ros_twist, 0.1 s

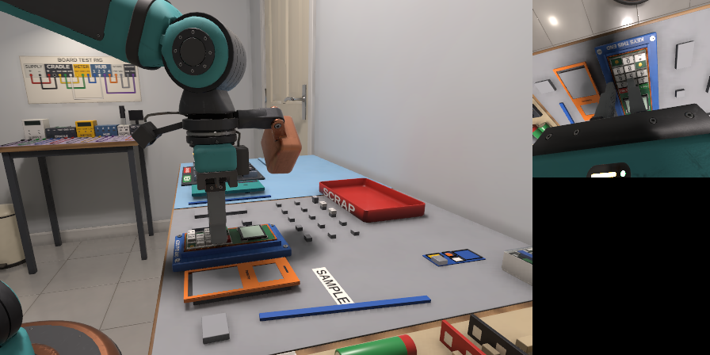R 528 -134 41, 0 0 -100, -11 99 0, 20. Camera 547 -539 211, 12 96 -24, 99 -13 -2

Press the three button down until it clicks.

twist: {linear: {x: 0.006, y: -0.002, z: 0.009}, angular: {x: 0.00, y: 0.00, z: 0.00}}
gripper: {position: 0.020}
